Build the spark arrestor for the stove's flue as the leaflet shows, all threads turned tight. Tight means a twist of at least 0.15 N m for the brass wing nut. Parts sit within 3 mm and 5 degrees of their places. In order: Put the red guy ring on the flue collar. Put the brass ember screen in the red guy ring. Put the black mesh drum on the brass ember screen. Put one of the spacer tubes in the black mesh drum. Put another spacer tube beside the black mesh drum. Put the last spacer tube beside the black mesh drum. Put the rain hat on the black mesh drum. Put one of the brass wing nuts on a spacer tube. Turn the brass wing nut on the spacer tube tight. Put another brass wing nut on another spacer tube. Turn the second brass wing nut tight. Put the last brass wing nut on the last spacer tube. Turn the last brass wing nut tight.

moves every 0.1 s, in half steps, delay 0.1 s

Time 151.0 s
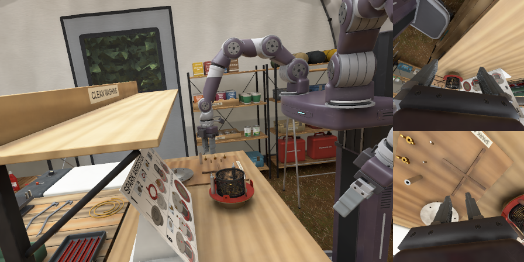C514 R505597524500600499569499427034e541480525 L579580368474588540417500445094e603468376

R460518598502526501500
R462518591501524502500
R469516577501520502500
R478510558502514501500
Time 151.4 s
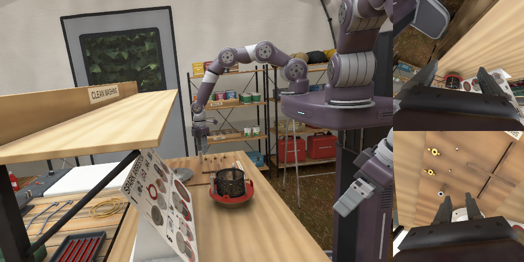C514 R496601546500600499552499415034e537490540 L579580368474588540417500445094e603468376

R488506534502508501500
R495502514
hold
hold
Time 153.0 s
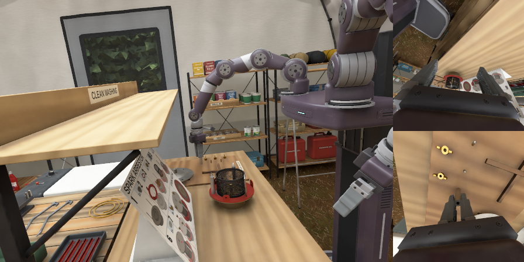C514 R493611552500600500547500412013e536500542 L580580368474588540417500445094e603468376

hold
hold
R502476499
R503452497500498500500
R509440479500490500500
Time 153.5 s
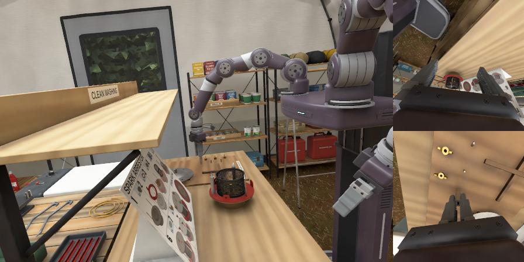C514 R493606551500600500547500412013e536495542 L579580368474588540417500445094e603468376

R517442456500480500500
R523450432500470500500
R531460415499462498500
R533464406499456498500
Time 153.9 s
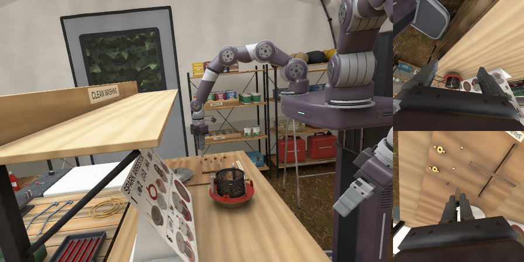C514 R498596538499600501565501424013e539483533 L580580368474588540417500445094e603468376

R534466404499456498500
R534466402498456499500
R534466404498456499500
R536464403498456499500
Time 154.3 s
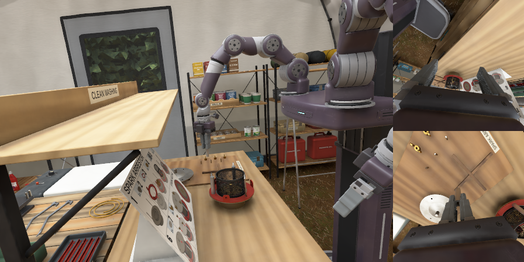C514 R504588517500600501586501449013e544474520 L579580368474588540417500445094e603468376

R536464403500456500500
R534466404500456500500
R534466404498456499500
R532464404498456499500
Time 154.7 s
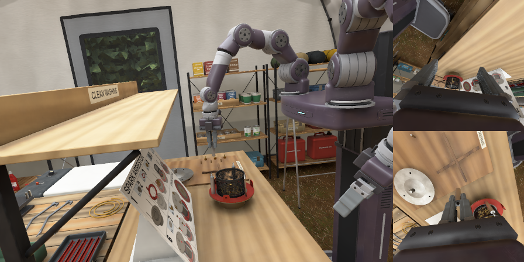C514 R511582499499600501597501475013e549468510 L580580368474588540417500445094e602468376

R534466404498456499500
R536472401498456499500
R537480399499454498500
R535488399500454500500
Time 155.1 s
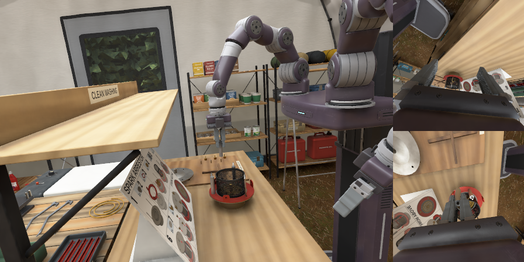C514 R519575475500600501599500512013e557464496 L580580368474588540417500445094e602468376

R535496399498454501500
R537498397498454501500
R535500399498454501500
R535504406498456499500
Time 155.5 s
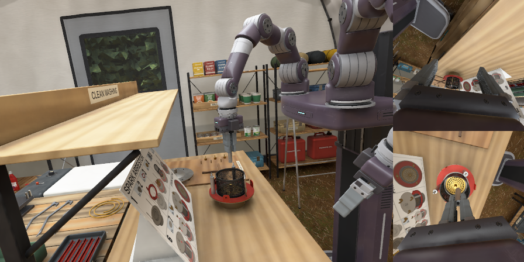C514 R526575453500600501589500545013e562467484 L579580368474588540417500445094e602468376

R531506413498460499500
R524506434498470501500
R518506458498480501500
R509502479
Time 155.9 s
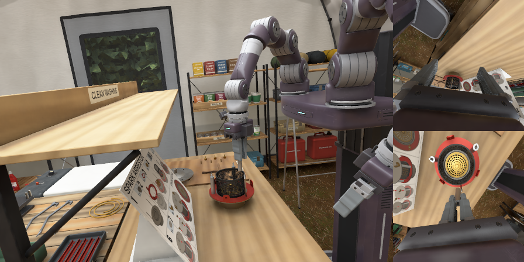C514 R531576438500600501577500564013e565472476 L580580368474588540417500445094e602468376

hold
hold
hold
hold
R503500505
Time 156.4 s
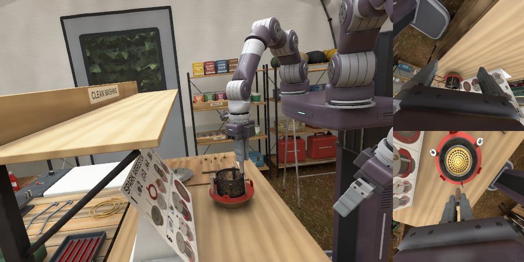C514 R531577437500600500576500565013e565472475 L580580368474588540417500445094e602468376

R506504509
R509504510
R509502510
R509502510499498498500
